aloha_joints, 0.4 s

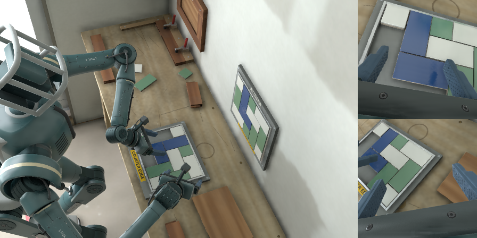R joints 53 53 -48 103 -88 60 -26, 525 -156 152, 34 67 -65, 89 -45 0, 104. L joints 88 16 -113 117 -145 96 124, 455 61 57, 72 19 -66, 26 -97 0, 86. Torso joints 266. Base. Camera 381 -977 1562, 9 60 -79, 99 -12 2
[1.531, 0.285, -1.974, 2.045, -2.525, 1.682, 2.158, 0.79, 0.933, 0.924, -0.831, 1.801, -1.541, 1.055, -0.457, 0.95, 0.266, 0.000, 0.000, 0.000]

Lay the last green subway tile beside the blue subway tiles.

[1.589, 0.534, -1.987, 2.201, -2.490, 1.661, 2.156, 0.64, 0.931, 0.924, -0.832, 1.801, -1.542, 1.053, -0.457, 0.95, 0.267, 0.000, 0.000, 0.000]
